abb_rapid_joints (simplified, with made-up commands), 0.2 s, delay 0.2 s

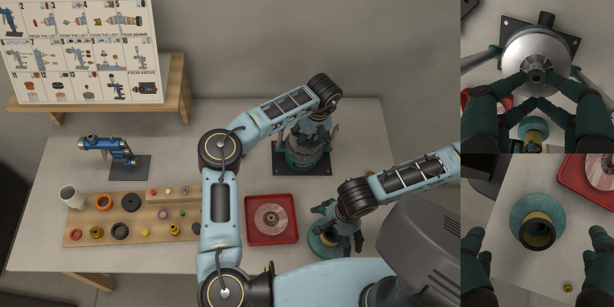R joints 100 23 -109 131 88 -73 76, 280 -34 105, 0 0 -100, 87 50 0, 112, tips 18 -73 127, 19 72 128, -19 72 128, -19 -72 128. L joints 92 10 -96 68 -86 85 -19, 534 17 143, 0 0 -100, 23 -97 0, 21, tips 19 17 131, 19 -20 130, -19 -6 127, -19 5 127. Torso joints 651. Base. Camera -10 200 1032, 49 5 -87, 2 -100 -4
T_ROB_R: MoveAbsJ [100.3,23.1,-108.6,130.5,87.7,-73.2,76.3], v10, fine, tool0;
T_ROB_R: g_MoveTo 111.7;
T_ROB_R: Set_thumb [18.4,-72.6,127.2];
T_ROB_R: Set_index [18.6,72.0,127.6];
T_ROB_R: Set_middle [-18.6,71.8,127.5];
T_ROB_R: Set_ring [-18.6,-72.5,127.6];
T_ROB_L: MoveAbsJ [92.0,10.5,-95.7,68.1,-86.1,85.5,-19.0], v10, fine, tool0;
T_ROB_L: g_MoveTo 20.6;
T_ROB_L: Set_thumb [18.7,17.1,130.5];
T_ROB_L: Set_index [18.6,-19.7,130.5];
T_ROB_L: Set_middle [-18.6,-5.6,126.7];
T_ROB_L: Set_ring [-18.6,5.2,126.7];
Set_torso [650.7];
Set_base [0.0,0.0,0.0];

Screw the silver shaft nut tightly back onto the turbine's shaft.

T_ROB_R: MoveAbsJ [100.3,23.1,-108.6,130.4,87.8,-73.2,76.1], v10, fine, tool0;
T_ROB_R: Set_thumb [18.3,-73.4,126.8];
T_ROB_R: Set_index [18.6,72.6,126.9];
T_ROB_R: Set_ring [-18.6,-72.3,127.7];
T_ROB_L: MoveAbsJ [91.4,13.4,-94.7,69.2,-87.4,86.2,-87.8], v60, fine, tool0;
T_ROB_L: g_MoveTo 6.1;
T_ROB_L: Set_thumb [18.5,-2.0,122.6];
T_ROB_L: Set_index [16.6,8.4,117.4];
T_ROB_L: Set_middle [-18.6,9.3,118.6];
T_ROB_L: Set_ring [-18.6,-10.1,117.8];
